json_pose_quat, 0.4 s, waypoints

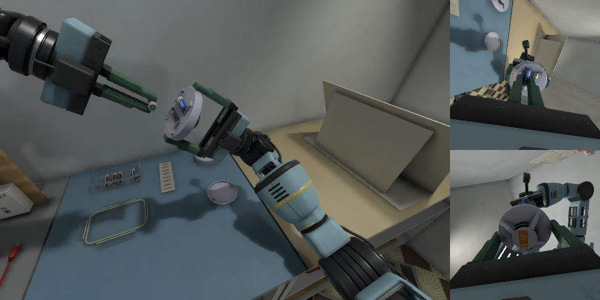R 513 74 320, -32 72 61, -26 56 -79, 99. L 513 137 348, 32 -73 -61, 22 -57 79, 12. Base. Camera 213 0 471, 79 0 -61, 0 -100 0
{"right": {"position": [0.513, 0.074, 0.320], "rotation": [0.878, -0.430, -0.087, 0.192], "gripper": 0.099}, "left": {"position": [0.513, 0.137, 0.348], "rotation": [0.432, 0.879, 0.175, 0.097], "gripper": 0.012}, "base": [0.000, 0.000, 0.000]}

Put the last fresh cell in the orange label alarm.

{"right": {"position": [0.513, 0.074, 0.321], "rotation": [0.877, -0.431, -0.087, 0.193], "gripper": 0.089}, "left": {"position": [0.511, 0.134, 0.347], "rotation": [0.435, 0.881, 0.168, 0.086], "gripper": 0.000}}
